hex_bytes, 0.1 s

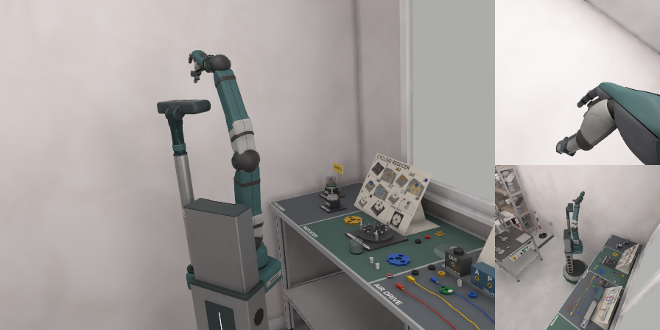R -233 98 1818, -43 55 71, -19 -83 52, 52, tips 15 1 124, 15 91 125, 6 44 74. Base. Camera 906, -3 28 96, 99 11 0

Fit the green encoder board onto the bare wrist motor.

6A78218327F67168949D68008237D1800800800800800800800800800
